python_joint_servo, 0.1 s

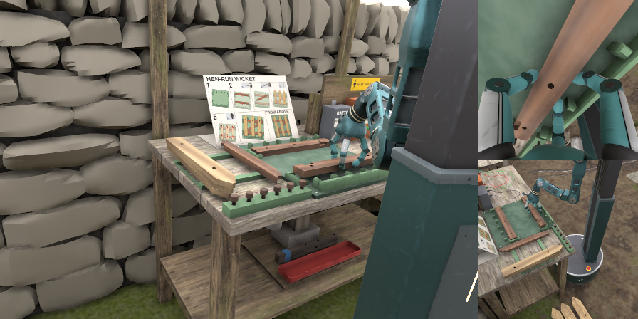R joints 16 -3 120 25 -85 144, 404 -47 38, 1 0 -100, -91 -41 -1, 59, tips 0 -44 153, 30 17 152, -30 18 151. Torso joints 701. Base. Camera -528 431 388, 93 -13 -35, -11 -99 6
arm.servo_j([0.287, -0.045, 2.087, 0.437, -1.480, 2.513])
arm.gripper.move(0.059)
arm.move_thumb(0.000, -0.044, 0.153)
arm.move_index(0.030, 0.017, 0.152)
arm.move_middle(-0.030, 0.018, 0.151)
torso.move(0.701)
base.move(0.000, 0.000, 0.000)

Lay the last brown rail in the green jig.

arm.servo_j([0.289, -0.058, 2.078, 0.441, -1.452, 2.509])
arm.gripper.move(0.044)
arm.move_thumb(0.000, -0.030, 0.150)
arm.move_index(0.025, 0.011, 0.150)
arm.move_middle(-0.025, 0.011, 0.149)
